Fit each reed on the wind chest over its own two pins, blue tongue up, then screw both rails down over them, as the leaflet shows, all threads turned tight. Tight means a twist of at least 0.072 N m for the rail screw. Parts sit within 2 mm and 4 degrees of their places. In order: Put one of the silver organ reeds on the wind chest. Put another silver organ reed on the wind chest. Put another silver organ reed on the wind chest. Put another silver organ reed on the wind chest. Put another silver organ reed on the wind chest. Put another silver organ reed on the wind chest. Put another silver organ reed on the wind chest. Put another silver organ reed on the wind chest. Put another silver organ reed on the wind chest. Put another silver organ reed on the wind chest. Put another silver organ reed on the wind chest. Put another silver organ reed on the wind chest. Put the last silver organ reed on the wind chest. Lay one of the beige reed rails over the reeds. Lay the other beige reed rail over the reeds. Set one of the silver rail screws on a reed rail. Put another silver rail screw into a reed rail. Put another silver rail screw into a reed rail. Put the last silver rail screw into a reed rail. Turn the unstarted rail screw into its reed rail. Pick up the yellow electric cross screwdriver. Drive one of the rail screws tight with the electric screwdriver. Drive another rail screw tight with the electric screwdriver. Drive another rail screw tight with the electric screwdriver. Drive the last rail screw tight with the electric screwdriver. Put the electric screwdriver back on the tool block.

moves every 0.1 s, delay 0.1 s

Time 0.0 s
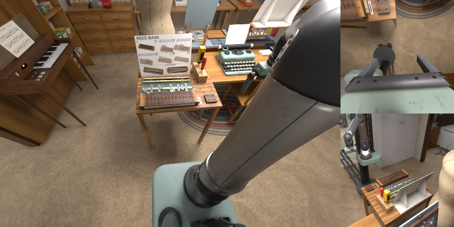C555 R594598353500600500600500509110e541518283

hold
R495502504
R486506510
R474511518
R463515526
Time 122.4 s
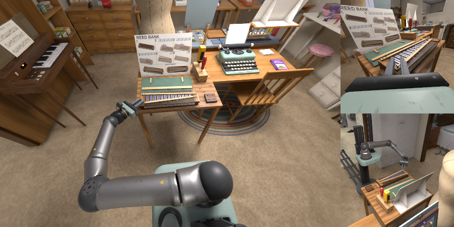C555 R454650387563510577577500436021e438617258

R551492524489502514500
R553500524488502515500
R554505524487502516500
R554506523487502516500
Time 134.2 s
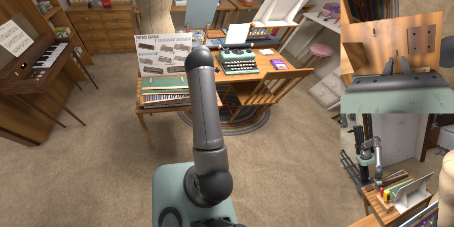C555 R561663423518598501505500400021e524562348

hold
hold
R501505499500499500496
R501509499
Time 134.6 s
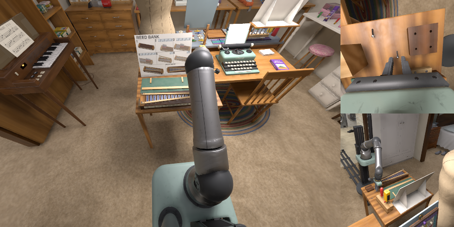C555 R561665423517598501504500400021e524563348

R502511500
R501510500
R501508500
R500504500500500500482
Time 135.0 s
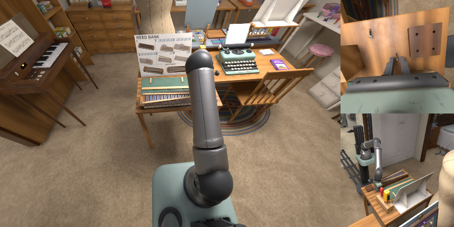C555 R561669423517598501504500400017e524565349

hold
hold
hold
R500501500500500501500
R500501500500500508500
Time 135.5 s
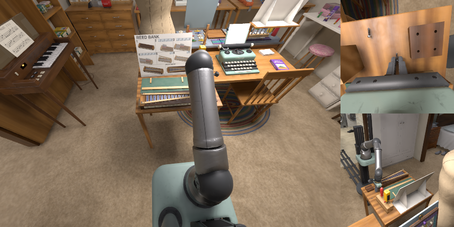C555 R561670423517598501504500400008e524565350

R500501500499500516500
R500501500499500518500
R500502500499500515500
R500502500500500509500
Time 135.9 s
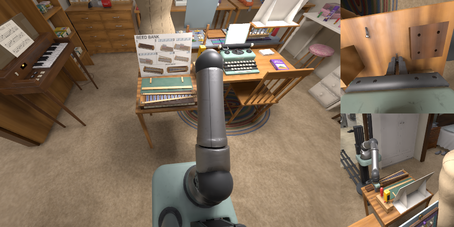C555 R561670423500600500504500400008e534565350

hold
hold
R499491499503502502500
R497481497507506506500
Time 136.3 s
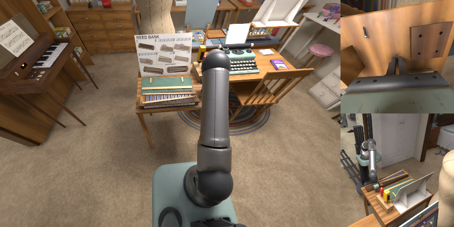C555 R561670423492600500504500400007e539565350

R494478494514514513500
R491481493520521519500
R490482491522523524500
R489484491521523527500
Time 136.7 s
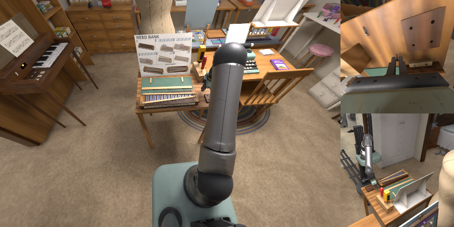C555 R558662421477595523483519403007e546552340

R490486490520521530500e562490466
R490486489519519532500e563502470
R491486489517517534500
R492486489517514535500
